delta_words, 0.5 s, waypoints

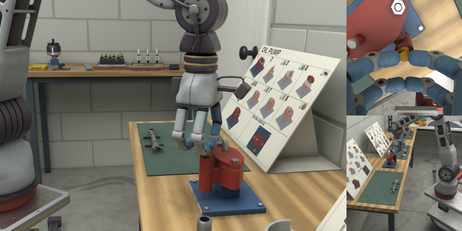R 51 238 627, 1 100 0, -42 0 -91, 8, tips 19 -12 131, 18 12 131, -18 7 130, -18 -7 130. Camera 343, 0 26 96, 100 -2 0

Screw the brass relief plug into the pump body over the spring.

R right 1 near 18 tipnear 1 ccw 57 open 9t500495500i500504500m500505500r500495500
